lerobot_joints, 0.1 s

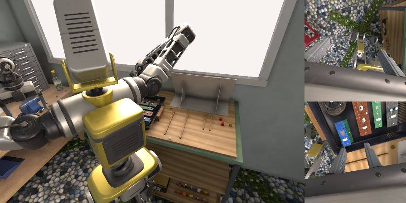R joints -6 124 -13 137 -81 52 13, 285 -341 209, 4 -2 -100, 48 -87 4, 41. L joints 119 65 -86 130 -61 104 -110, 290 230 370, 0 0 -100, 0 -100 0, 110. Torso joints 454. Base. Camera -480 136 768, 68 -48 -56, -60 -80 -5
{"right_j1.pos": -5.8, "right_j2.pos": 124.1, "right_j3.pos": -13.5, "right_j4.pos": 136.7, "right_j5.pos": -80.8, "right_j6.pos": 51.7, "right_j7.pos": 13.1, "right_grip.pos": 37, "left_j1.pos": 118.6, "left_j2.pos": 64.8, "left_j3.pos": -85.9, "left_j4.pos": 130.2, "left_j5.pos": -60.9, "left_j6.pos": 104.2, "left_j7.pos": -110.4, "left_grip.pos": 100, "t1.pos": 454.3, "forward.pos": 0.0, "left.pos": 0.0, "turn_left.pos": 0.0}

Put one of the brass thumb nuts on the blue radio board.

{"right_j1.pos": 2.8, "right_j2.pos": 118.3, "right_j3.pos": -19.7, "right_j4.pos": 134.0, "right_j5.pos": -83.3, "right_j6.pos": 58.1, "right_j7.pos": 10.1, "right_grip.pos": 37, "left_j1.pos": 118.6, "left_j2.pos": 64.7, "left_j3.pos": -85.9, "left_j4.pos": 130.2, "left_j5.pos": -60.8, "left_j6.pos": 104.2, "left_j7.pos": -110.3, "left_grip.pos": 100, "t1.pos": 453.9, "forward.pos": 0.0, "left.pos": 0.0, "turn_left.pos": 0.0}
